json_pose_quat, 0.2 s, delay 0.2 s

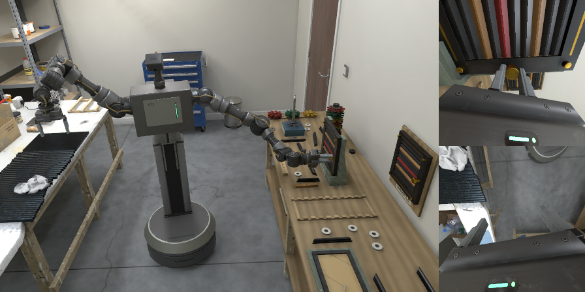R 378 -537 1279, 0 0 -100, 0 100 0, 110. L 481 910 957, 18 98 -1, 28 -4 96, 26. Base. Camera 1985 33 2001, -86 13 -49, 18 98 -5
{"right": {"position": [0.378, -0.537, 1.279], "rotation": [0.000, 0.000, -1.000, 0.000], "gripper": 0.110}, "left": {"position": [0.481, 0.910, 0.957], "rotation": [0.040, -0.165, -0.691, -0.703], "gripper": 0.026}, "base": [0.000, 0.000, 0.000]}

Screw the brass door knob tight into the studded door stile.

{"left": {"position": [0.482, 0.910, 0.958], "rotation": [0.321, -0.427, -0.563, -0.631], "gripper": 0.000}}
